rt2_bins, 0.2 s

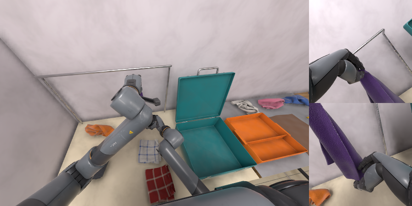R 505 -30 134, 36 79 -50, 91 -41 1, 36, tips 17 20 123, 26 73 124, 6 73 124, -15 74 121. L 537 -6 375, 54 -4 -84, -84 7 -55, 0, tips 16 -42 121, 24 -56 124, 6 -59 125, -13 -53 121. Base. Head -10 45. Camera 131 -15 682, 70 -12 -71, -17 -98 0

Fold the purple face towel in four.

0 131 136 123 128 128 128 160 128 128 128 128 128 128 128 128 128 128 128 128 128 128 128 128 128 128 255 128 128 128 128 128 128 128 128 128 128 128 128 128 128 128 128 128
